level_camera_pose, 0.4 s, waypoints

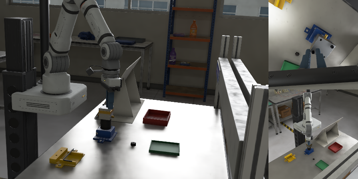R -80 400 1257, 0 100 -1, -39 1 92, 14. Base. Camera 1349, 1 25 97, 100 -5 0
R480600564500600499461501592014 B500500500

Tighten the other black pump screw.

R480600564500600500405500533014
